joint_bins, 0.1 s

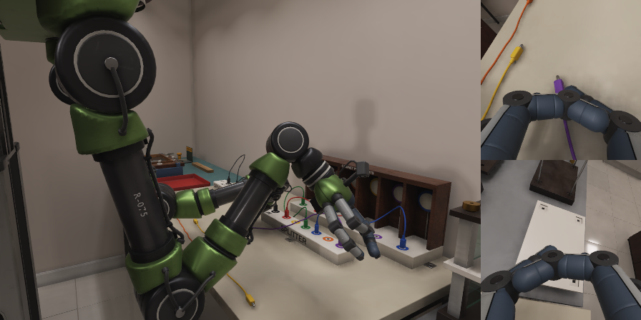R joints 0 6 135 148 103 -58, 445 -390 176, -9 -82 -57, -90 -17 40, 0, tips 0 -11 146, 12 -22 97, -12 25 146. L joints -20 22 84 133 100 -7, 535 214 25, -41 71 -57, 90 20 -39, 0, tips 0 11 145, 12 21 97, -12 -25 146. Torso joints 552. Base. Camera 22 -710 419, 48 85 -19, 87 -49 0

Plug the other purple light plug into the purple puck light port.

128 128 128 128 128 128 1 128 128 128 128 128 128 128 128 128 129 127 127 128 126 129 0 128 128 128 128 128 128 128 128 128 128 128 128 128
